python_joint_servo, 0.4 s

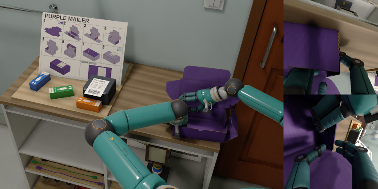R joints 112 38 -63 70 100 -50 -37, 662 120 80, 21 74 -64, -5 66 75, 23, tips 0 -21 145, 12 18 144, -12 21 146. L joints 109 69 -72 112 62 -71 -19, 622 150 22, 54 -9 -84, 6 100 -6, 3, tips 0 14 145, 12 -5 143, -12 -7 145. Torso joints 302. Base. Camera -350 329 995, 76 -2 -64, 0 -100 4
right.servo_j([1.962, 0.659, -1.092, 1.221, 1.748, -0.878, -0.650])
right.gripper.move(0.023)
right.move_thumb(0.000, -0.021, 0.145)
right.move_index(0.012, 0.018, 0.144)
right.move_middle(-0.012, 0.021, 0.146)
left.servo_j([1.906, 1.198, -1.257, 1.947, 1.074, -1.238, -0.324])
left.gripper.move(0.003)
left.move_thumb(0.000, 0.014, 0.145)
left.move_index(0.012, -0.005, 0.143)
left.move_middle(-0.012, -0.007, 0.145)
torso.move(0.302)
base.move(0.000, 0.000, 0.000)

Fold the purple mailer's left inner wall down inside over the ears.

right.servo_j([1.962, 0.659, -1.092, 1.220, 1.748, -0.879, -0.652])
right.gripper.move(0.024)
right.move_thumb(0.000, -0.020, 0.145)
right.move_index(0.012, 0.020, 0.146)
right.move_middle(-0.012, 0.021, 0.147)
left.servo_j([1.914, 1.201, -1.251, 1.945, 1.085, -1.245, -0.330])
left.gripper.move(0.000)
left.move_thumb(0.000, 0.013, 0.145)
left.move_index(0.012, -0.004, 0.143)
left.move_middle(-0.012, -0.006, 0.145)
